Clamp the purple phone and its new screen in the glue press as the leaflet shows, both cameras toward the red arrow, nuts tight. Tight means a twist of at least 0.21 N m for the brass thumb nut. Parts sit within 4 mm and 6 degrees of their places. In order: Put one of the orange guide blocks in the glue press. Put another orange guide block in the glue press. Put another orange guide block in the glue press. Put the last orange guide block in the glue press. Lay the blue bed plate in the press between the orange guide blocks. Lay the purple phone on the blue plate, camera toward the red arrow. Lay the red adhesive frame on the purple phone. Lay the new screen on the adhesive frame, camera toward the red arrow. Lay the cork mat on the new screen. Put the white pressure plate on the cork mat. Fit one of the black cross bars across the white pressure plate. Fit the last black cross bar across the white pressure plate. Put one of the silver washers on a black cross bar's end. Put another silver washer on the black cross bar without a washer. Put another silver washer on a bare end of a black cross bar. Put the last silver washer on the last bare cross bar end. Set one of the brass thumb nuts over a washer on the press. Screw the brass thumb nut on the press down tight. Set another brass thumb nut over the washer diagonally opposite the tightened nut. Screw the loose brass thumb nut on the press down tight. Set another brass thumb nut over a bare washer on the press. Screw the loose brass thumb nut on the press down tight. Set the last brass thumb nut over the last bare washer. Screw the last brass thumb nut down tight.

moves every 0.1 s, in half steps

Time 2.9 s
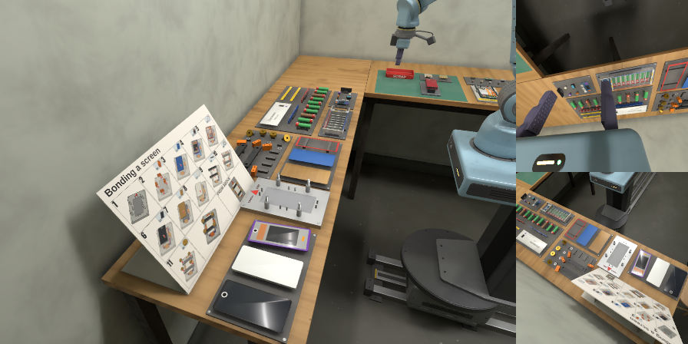C537 R630596545500600500466500406072e675506488

hold
B505500504
B516500514
B531500526
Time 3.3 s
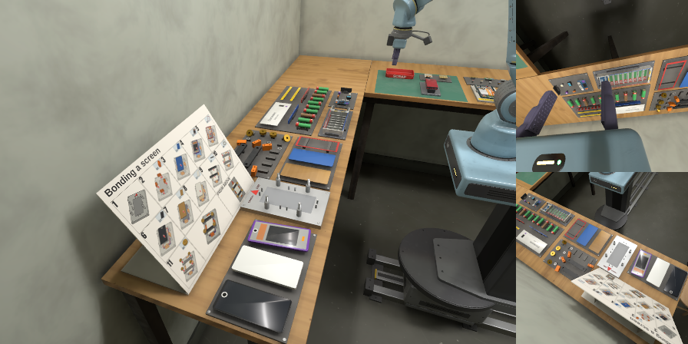C537 R624596544500600500469500405072e672506488

B544499535
B551498541
B551497542
B545495537
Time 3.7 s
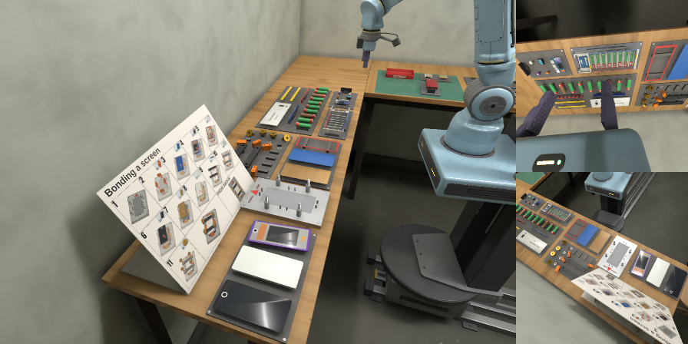C537 R594597540500600500481500402072e650506490

B534495528
B518497517
hold
hold
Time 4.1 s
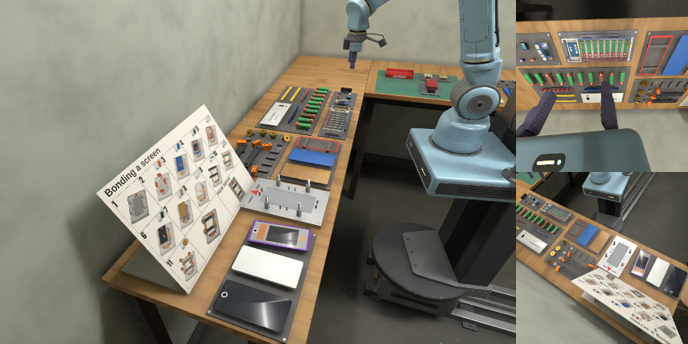C537 R585596538500600500485500401072e640506491

hold
hold
hold
R468502470502466492474
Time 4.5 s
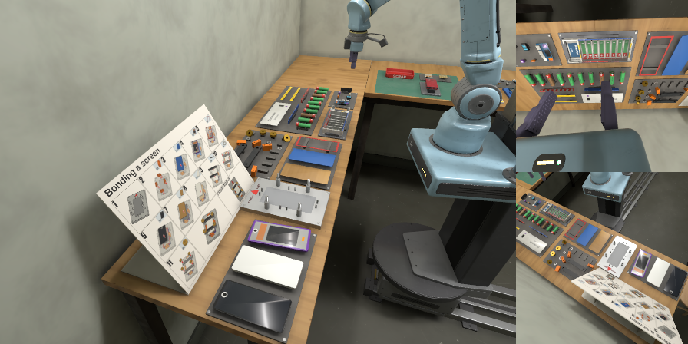C537 R585596538500600500488500401072e640506491

R437506439504430484500
R422508425507418481500
R425504428507418481500
R427500430508420483500
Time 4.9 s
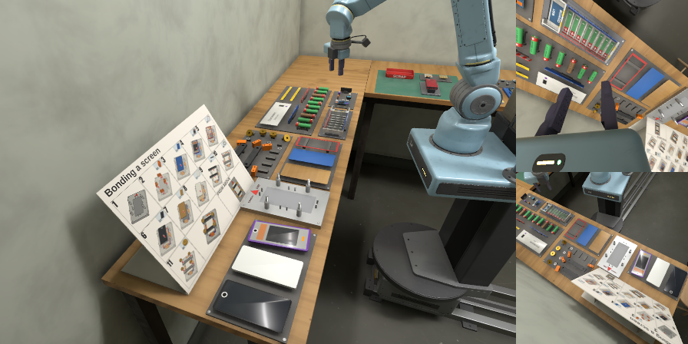C537 R568598522512599509548502412046e630510487

R422500431510420486500
R422498431512418486500
R422496431515420489500
R420496431516420492500
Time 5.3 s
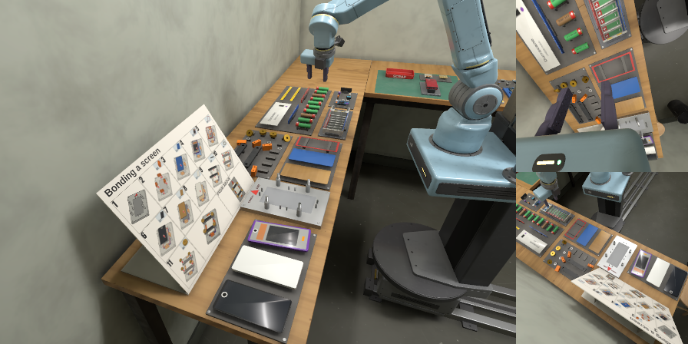C537 R553597508512596524587502450046e621514482

R420500431518420494500
R418506430517420496500
R418510430516422500500
R420518433517422504500
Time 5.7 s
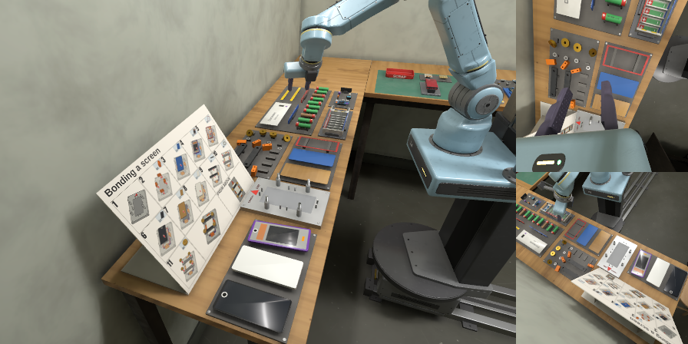C537 R532599491492591540598501517046e613519475

R421528435517426504500
R425540436515430506500
R432552442511436507500
R441566446508444508500
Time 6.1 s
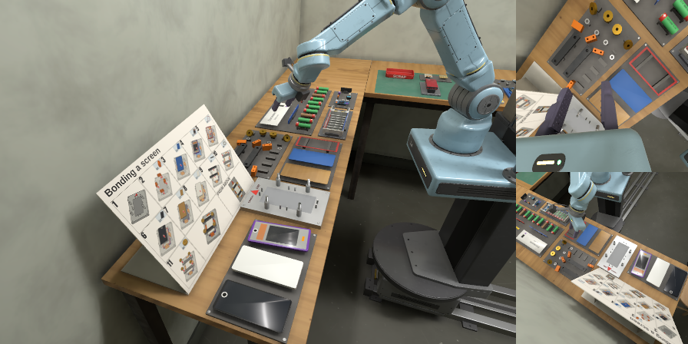C537 R516608477467586539577500564046e606524470

R448578452508450510500
R451584455506452510500
R453588457504454509500
R453590457504456509500e457552465
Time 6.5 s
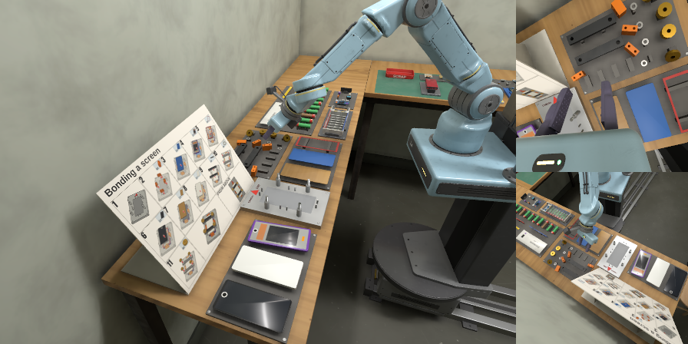C537 R505627466449581528549501587046e597533465

R455590458504456509500
R456588460504458509500
R463584468502464509500
R478556480501478504500
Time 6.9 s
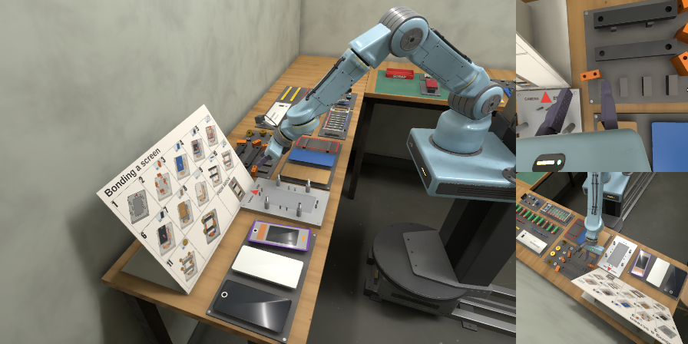C537 R497646457438577514521499598046e588547454

R495522495
R500504506
hold
hold
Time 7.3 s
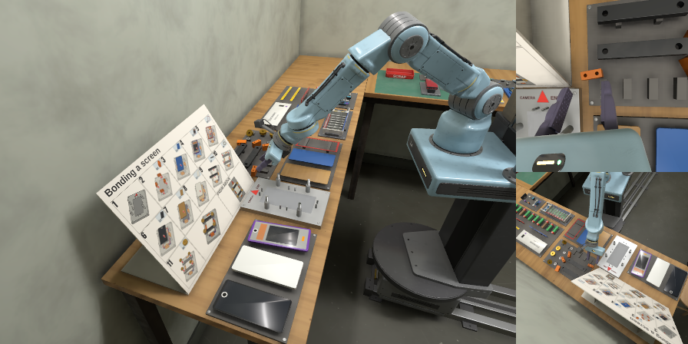C537 R497647457437577513520499598046e588550450

hold
hold
hold
R489514503498500501496
R478528507498502501500
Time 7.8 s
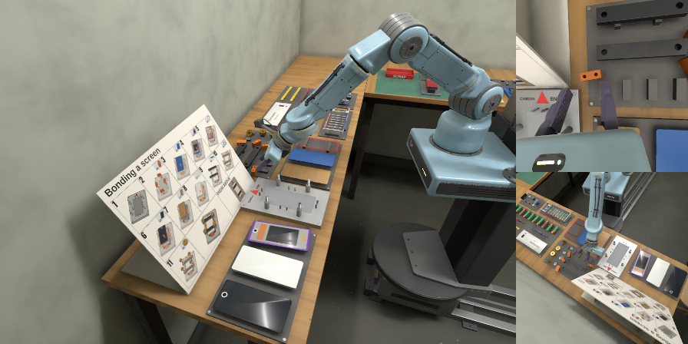C537 R496648458437577512520500598044e587551450

R476530506
R480522505
R483518502
R487516501
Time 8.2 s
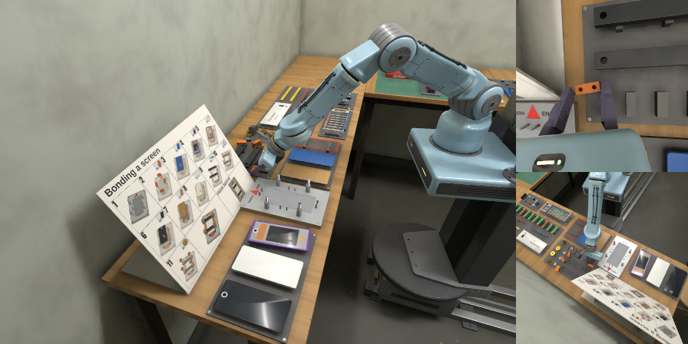C537 R491654459437577513521501598042e583557453

R493508502
hold
hold
R500498498500500500485
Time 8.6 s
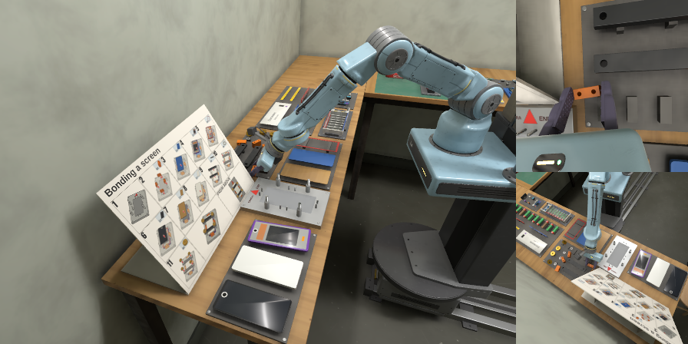C537 R490655459437577513521501598042e582558453

hold
R500500500
hold
hold
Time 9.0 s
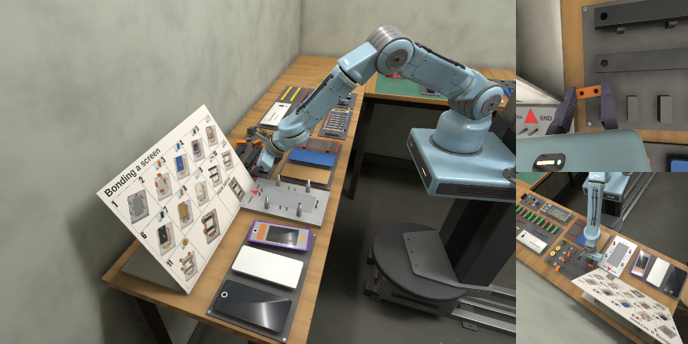C537 R490655459437576513521501598035e582558453

hold
hold
hold
R500476500
R500452500500502500500
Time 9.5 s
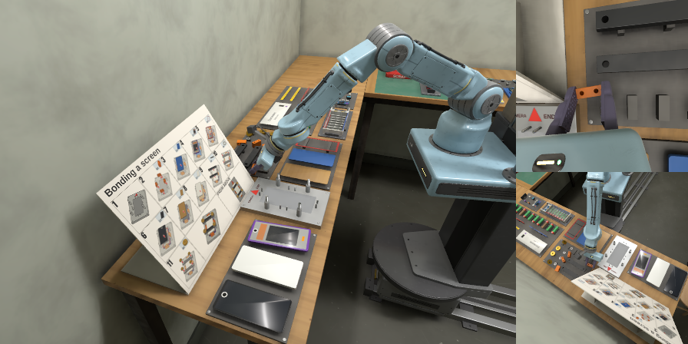C537 R490651459437576513521501598035e582557455

R507434498500510500500
R513436489500518500500
R524452477500536500500
R534476471500554500500
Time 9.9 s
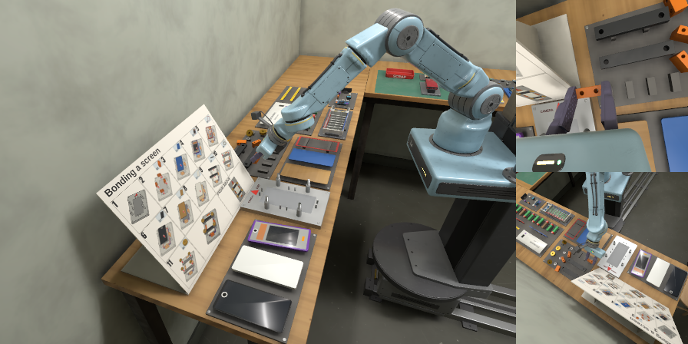C537 R494640456441577525541501591035e587548457

R540486464502560500500
R542488465502560500500
R542488463500562500500
R542492463500562498500
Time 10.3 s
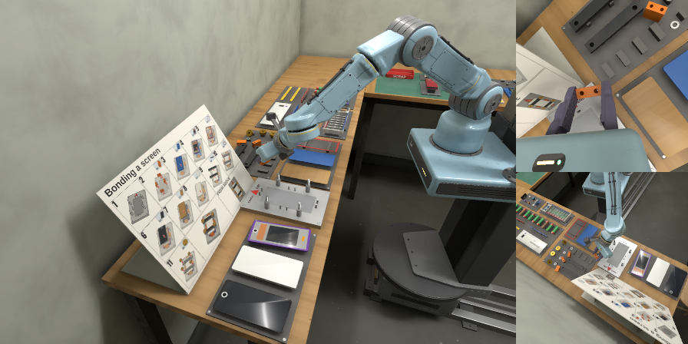C537 R504637448459577549577501564035e590550444

R544494464500562500500
R545496462500562500500
R543498461500560500500
R543500461500562500500
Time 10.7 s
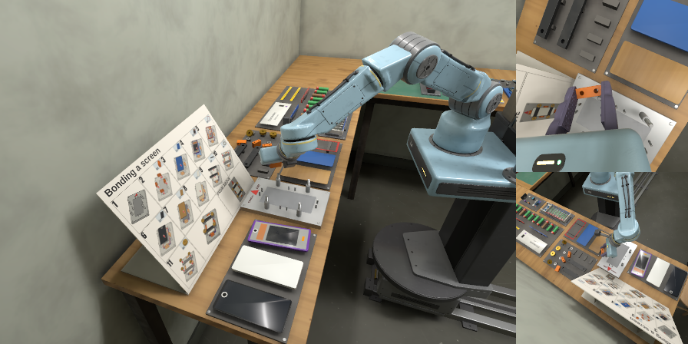C537 R513636440485577562598501522035e590558434

R543502461500562500500
R543504459500560498500
R543508459500558498500
R538516464500550500500
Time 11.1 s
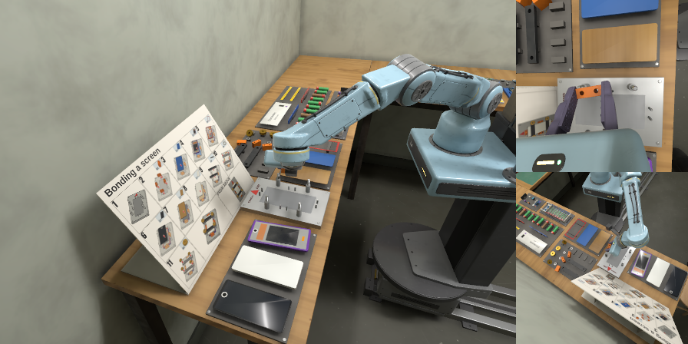C537 R523637430514577562597500477035e588569428

R524536477500534500500
R511552490500516498500
R502546499500506498500
R500524500
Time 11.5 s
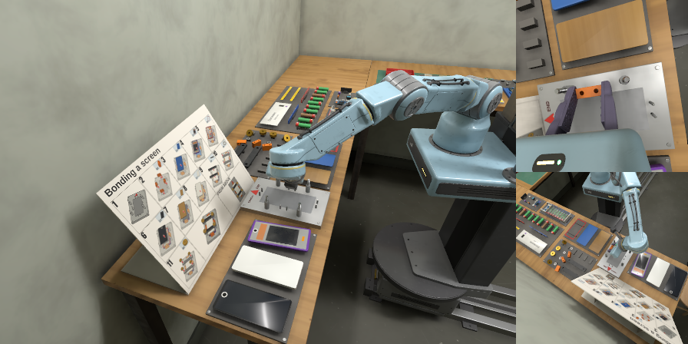C537 R525646428522577560594499466035e586578427

R500508500
hold
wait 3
R500502500
R502504499502500500500
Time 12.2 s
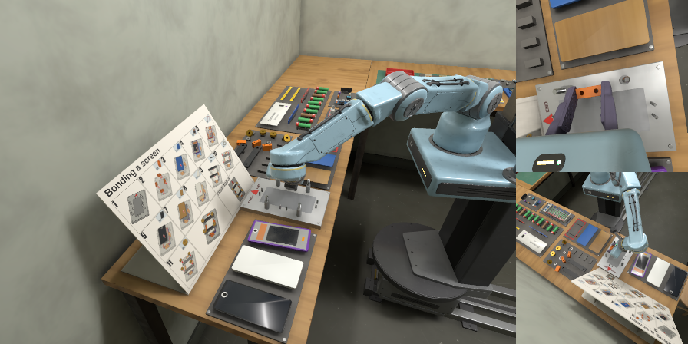C537 R525647428522577560594500466035e585579427

R503506497
R503504497
R502506499
R500508498
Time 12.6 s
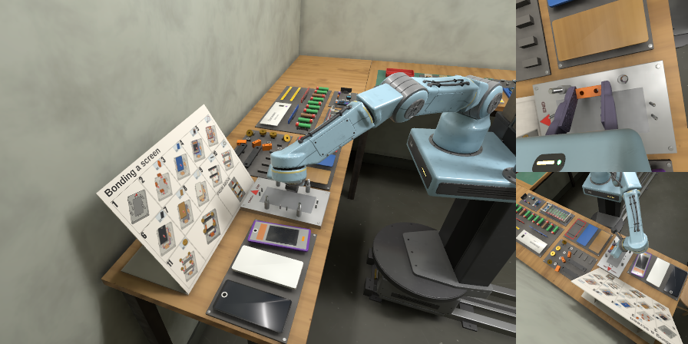C537 R526648428522577560594500466035e586580426

R500510500
R500510500
R500510500
R500510500
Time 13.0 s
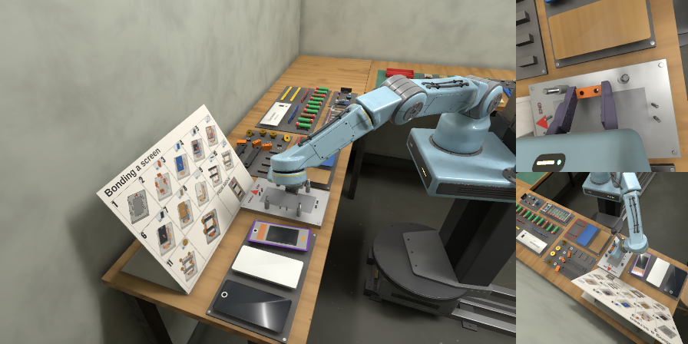C537 R526651427522577560594500466035e585581426

R500510500
R500510500
R500508500
hold
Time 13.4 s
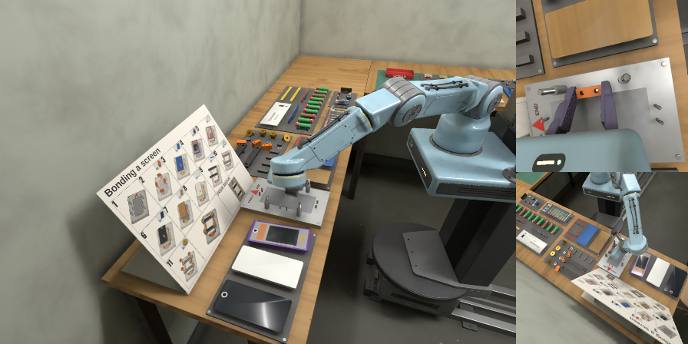C537 R526652427522577560594500466035e585582426

hold
R500500500
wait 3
R500500500500500500510
R500502500500500500507
hold
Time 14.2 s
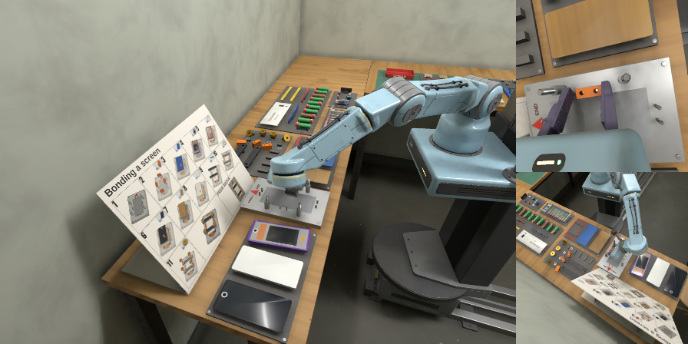C537 R526652427522577560594500466043e585582426

hold
R502500500
R504500499
R504490499
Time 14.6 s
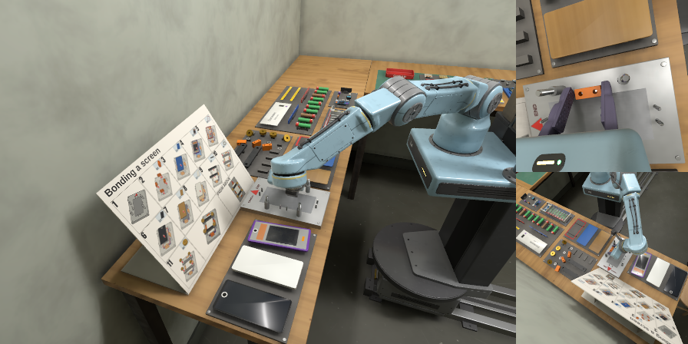C537 R526652427522577560594500466042e585582426

R502466499
R496446507500502502482
R487446526493506504500
R479464550488510505500
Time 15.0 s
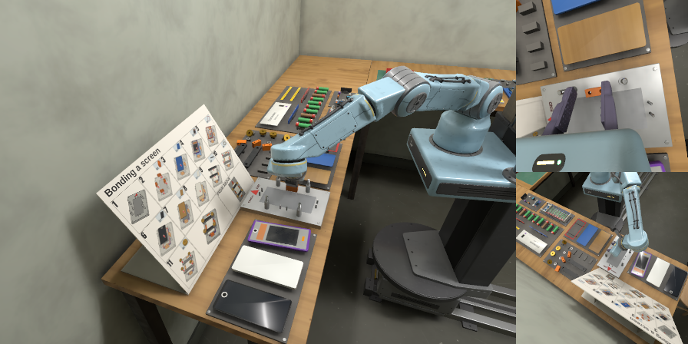C537 R525643430522578558593501464034e586574429

R470484571484514508500
R463498582479516511500
R460502585477516511500
R460502587476516513500
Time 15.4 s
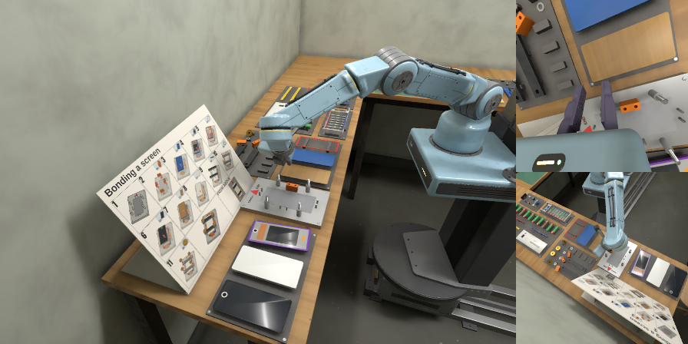C537 R518641447522587543589501454024e581567443

R460502587478518513500
R460502585480518514500
R458504584480516514500
R460504587480516516500
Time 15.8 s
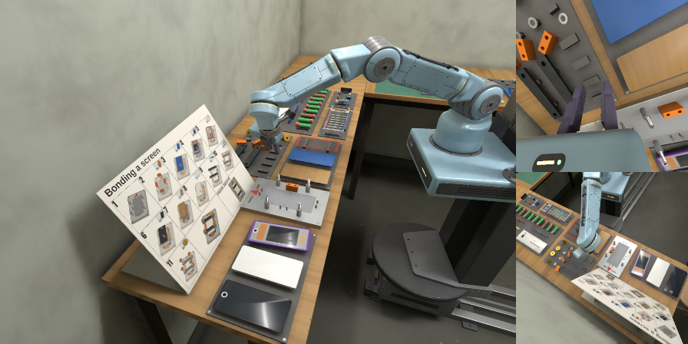C537 R509642466517595526582502442024e577565460

R460504587480516516500
R458502586480518516500
R456504586480518516500
R459508583482516516500
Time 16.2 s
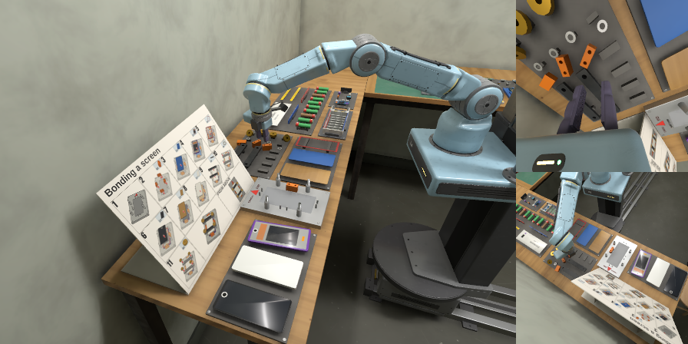C537 R500642485508599510573501432024e574568477

R463514573484514515500
R472514557489512512500
R485512529494506507500
R496508507
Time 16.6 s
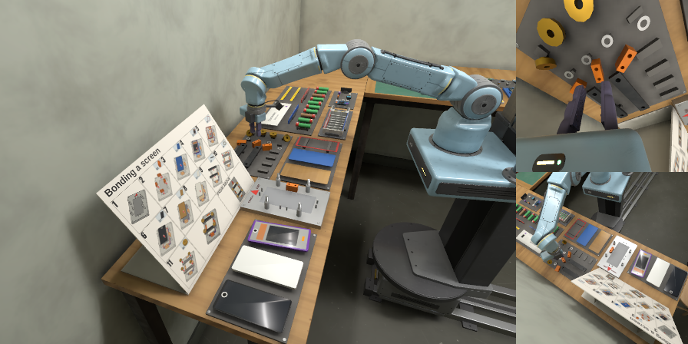C537 R494645497500600500567500426024e573574488

hold
hold
hold
hold
hold
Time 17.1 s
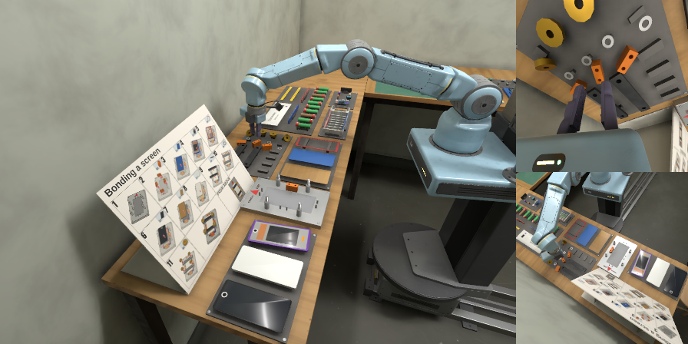C537 R494646497500600501567501426024e573574488

R500518498500500500496
R503536497498502500500
R503538497
R500528498
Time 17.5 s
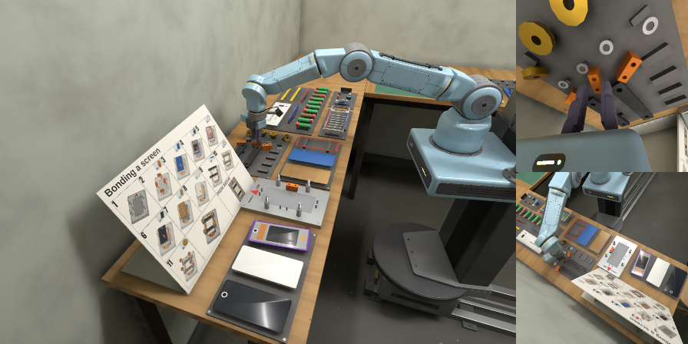C537 R494651497500600500566500425020e572576488

R500524498
R498522500
hold
R500502502
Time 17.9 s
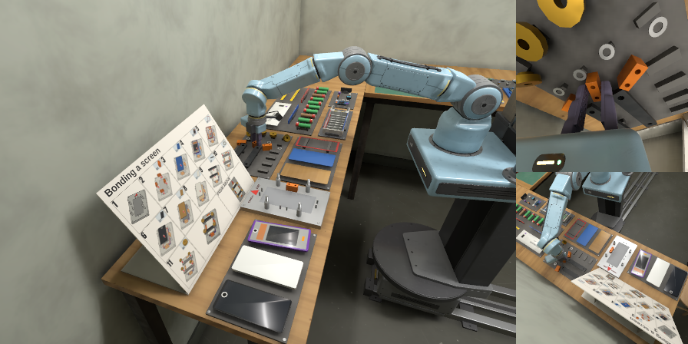C537 R494656497500600500566500425020e571579488

R500500502500500500487
R500500500
hold
hold
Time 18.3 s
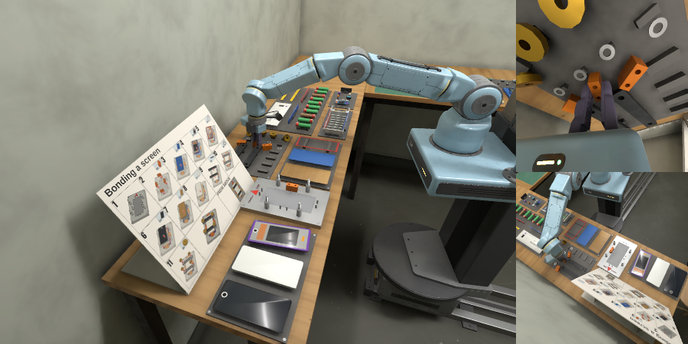C537 R494656497500600500566500425013e571579488

hold
hold
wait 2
R500474500
R500448498
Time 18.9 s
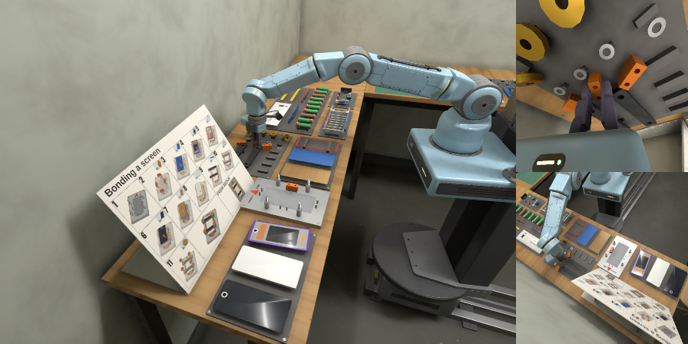C537 R494654497500600500566500425013e572577488

R501434486500498500500
R502438466500494498500
R504454435500486500500
R506474409500482500500
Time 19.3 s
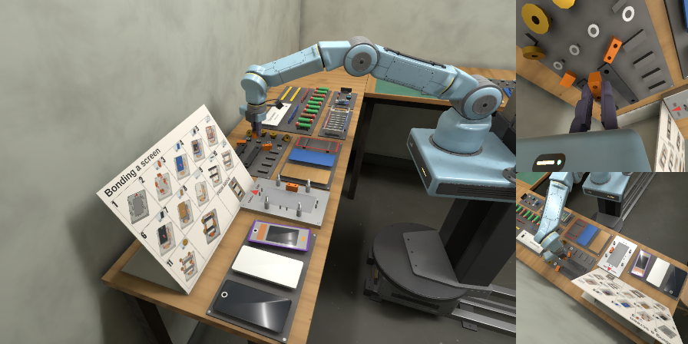C537 R494641489500600500570500429013e574569483

R508486399500480500500
R508488395500480500500
R507490397500480500500
R507494397500480500500
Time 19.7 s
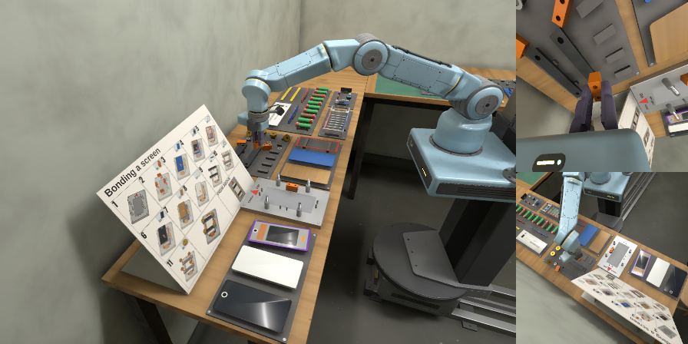C537 R496638466500600500580500440013e575566472

R507494397500480500500
R507496397500480500500
R508502395498480500500
R507504397498480500500
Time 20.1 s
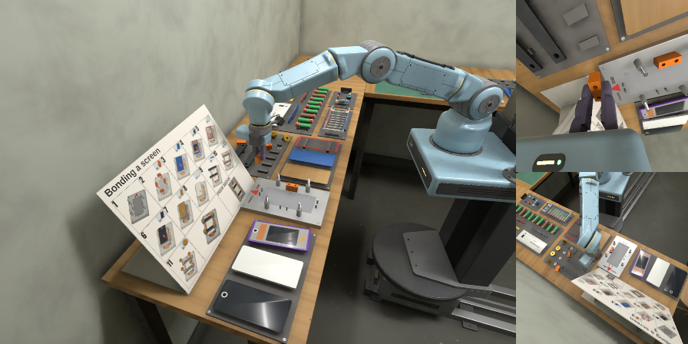C537 R498637443500600500589500453013e576568460

R506506402500480500500
R504514410500482500500
R502536441500488500500
R502552474500494500500
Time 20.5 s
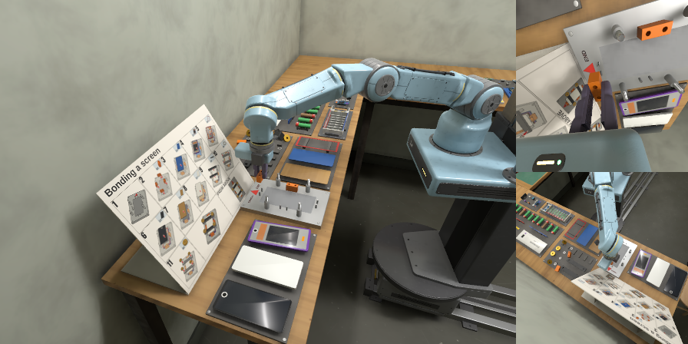C537 R499641425500600500594500465013e576577449

R500544492
R500524498
R500510500
hold
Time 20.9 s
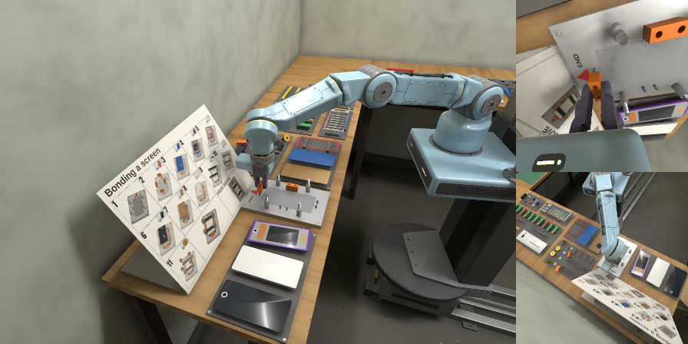C537 R499648424500600500594500466013e575581449

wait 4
R500502502
R497504503502500500500
R497504503
R500506502502500499500
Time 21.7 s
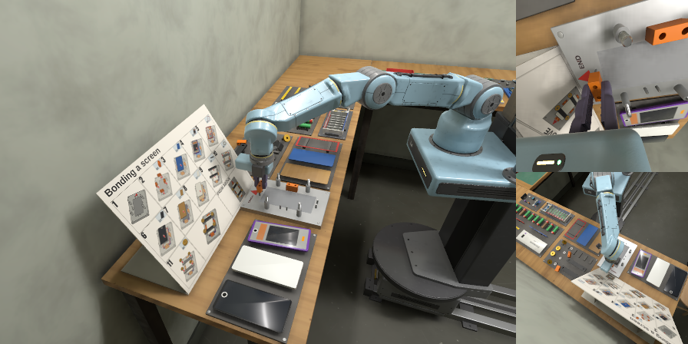C537 R498649424500600500594500466013e575581449

R500508502
R500510500
R500510498
R500512500
